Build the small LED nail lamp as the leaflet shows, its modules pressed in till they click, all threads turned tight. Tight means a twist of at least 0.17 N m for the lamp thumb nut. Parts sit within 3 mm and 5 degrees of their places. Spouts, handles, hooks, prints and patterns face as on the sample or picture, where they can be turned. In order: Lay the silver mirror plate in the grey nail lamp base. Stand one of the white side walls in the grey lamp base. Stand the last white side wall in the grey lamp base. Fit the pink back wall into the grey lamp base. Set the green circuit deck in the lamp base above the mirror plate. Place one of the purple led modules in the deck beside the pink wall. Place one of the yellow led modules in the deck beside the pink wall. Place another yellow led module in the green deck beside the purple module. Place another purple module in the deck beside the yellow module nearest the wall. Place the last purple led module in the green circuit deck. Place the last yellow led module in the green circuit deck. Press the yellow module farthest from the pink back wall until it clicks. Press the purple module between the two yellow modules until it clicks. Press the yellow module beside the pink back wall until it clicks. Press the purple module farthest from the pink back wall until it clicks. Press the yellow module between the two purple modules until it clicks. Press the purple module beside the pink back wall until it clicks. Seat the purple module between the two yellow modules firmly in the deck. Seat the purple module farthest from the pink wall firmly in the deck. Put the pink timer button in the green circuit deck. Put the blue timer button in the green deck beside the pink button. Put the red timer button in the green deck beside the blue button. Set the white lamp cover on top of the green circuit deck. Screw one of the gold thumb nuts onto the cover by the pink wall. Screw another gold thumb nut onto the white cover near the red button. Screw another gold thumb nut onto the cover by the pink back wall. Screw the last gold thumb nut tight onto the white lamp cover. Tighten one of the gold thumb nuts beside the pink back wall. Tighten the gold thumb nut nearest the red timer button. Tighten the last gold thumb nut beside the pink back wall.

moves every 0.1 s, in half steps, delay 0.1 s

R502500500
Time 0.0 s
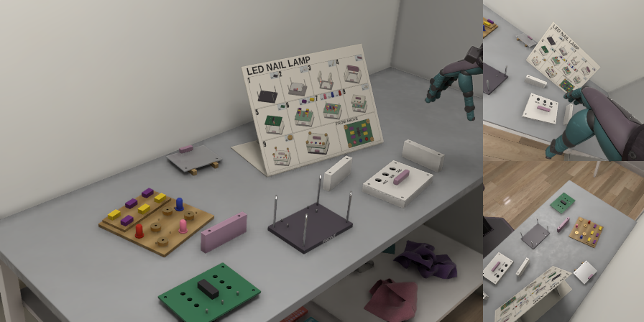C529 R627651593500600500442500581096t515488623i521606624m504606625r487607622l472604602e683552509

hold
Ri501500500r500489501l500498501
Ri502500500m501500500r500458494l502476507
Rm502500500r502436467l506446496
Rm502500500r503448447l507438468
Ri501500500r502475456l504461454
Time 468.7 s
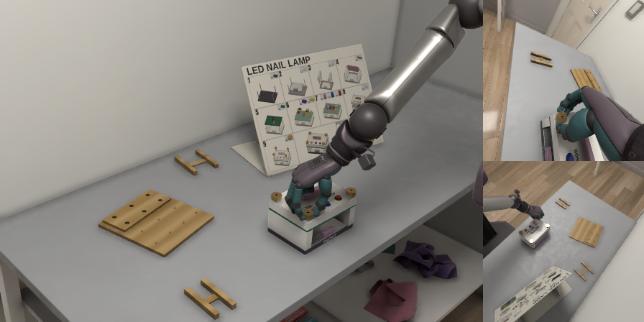C529 R545695544502600500400502494017t513532624i524563625m506564625r491541557l479541552e628592594

R498496498503640504500t504511497i499493498m500492497e438622486
R500492498503618504500t501505499i499496499m500497499
R500490500503576504500t499500500i500501500m500501500r501499500
R500488500502508502500t499498500i500503500m500503500e496504499
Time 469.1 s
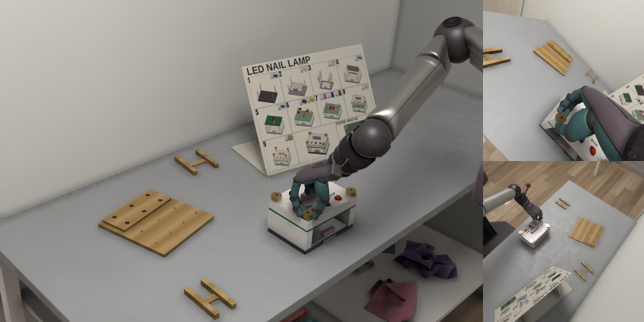C529 R544695544501600499419501558018t515531624i524563626m506564625r490542556l478541551e623612594

R500490502500440502500t499496500i500504500m500505500e546468517
R500494502500392500500e575432526
R504498501500366500500m500502500
R504498501500372502500t500499500i500501500r500500502l500499501
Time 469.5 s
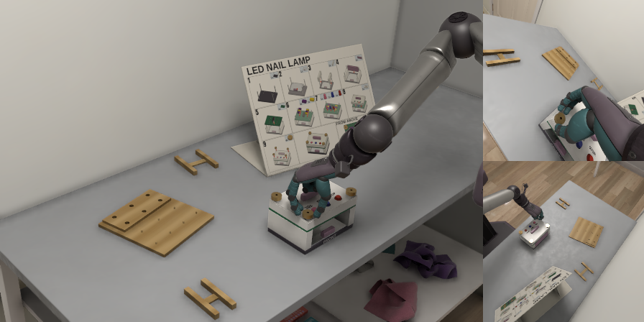C529 R544694544501600500406501533026t513527624i524567626m506569625r491541556l479541551e626609595

R502496502498394502500t501499500r500498503l500499503e498370480
R500496500498418502500r499499506l500499503
R500498500496430503500r499500504l500499506
R496496501499438504500r500500503e377338378
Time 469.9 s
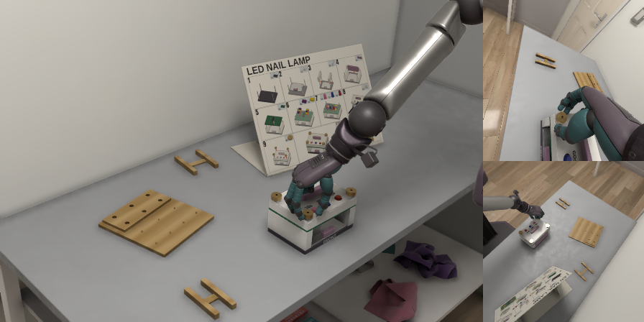C529 R545694543502600500402502480027t514526624i524568626m506569625r491539560l478540554e628590593

R491492506499430506500r500500502e356350343
R491488504499410506500r500500502e360396343
R498488502498386502500r500500502l501500501e382452371
R506490501499368496500t500501500r500500502e406500411
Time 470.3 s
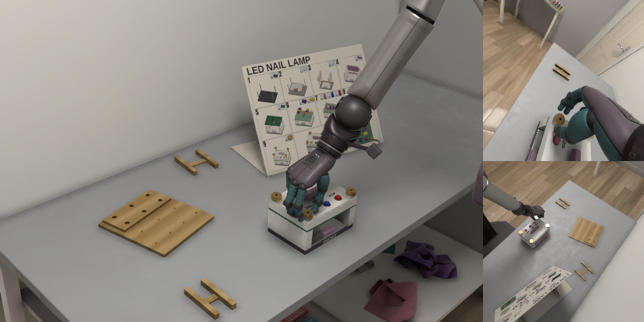C529 R543694544498600500422498437029t515524625i524568626m506569625r490540564l478539558e608567573

R511496502501358494500e418532439
R513500502503352495500r500501501e425550452
R511504502503364495500i500494500m500495500r500501501l500500501e432556459
R509508502501404496500e451546471
